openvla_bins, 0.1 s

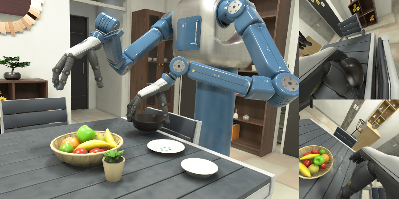R -269 -59 897, -4 99 16, -78 7 -62, 136, tips 21 -15 175, 30 148 177, 6 149 178, -18 150 173, -40 147 146. L 0 88 1047, -3 99 16, 98 6 -19, 136, tips 22 15 175, 30 -151 174, 5 -149 178, -18 -151 172, -40 -145 147. Camera 1061, 4 -99 -16

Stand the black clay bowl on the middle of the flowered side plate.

128 128 128 128 128 128 255 128 128 128 128 128 128 128 128 128 128 128 128 128 128 128 132 122 116 128 118 126 240 127 128 128 128 128 128 128 128 128 128 128 128 128 128 128
